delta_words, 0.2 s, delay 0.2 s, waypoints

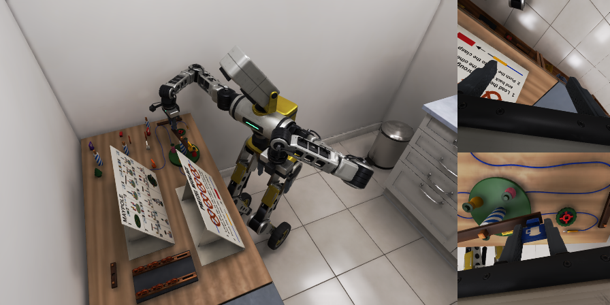R -302 987 1168, -1 100 2, -55 -3 83, 33. L 160 832 665, 0 100 0, 72 0 -69, 110. Base. Camera 1147, 0 72 70, 100 1 0

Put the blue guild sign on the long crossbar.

R down 4 close 10 L left 1
